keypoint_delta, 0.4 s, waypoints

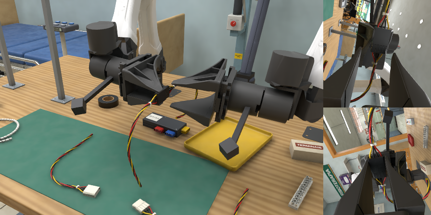R -9 215 475, 82 3 -58, 2 100 8, 23. L 29 217 482, -93 -9 36, 4 -99 -14, 46. Camera 393, 0 45 89, 100 0 0

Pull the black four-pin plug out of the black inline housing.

R500500500500510501500490499 L497498502501503499501495498
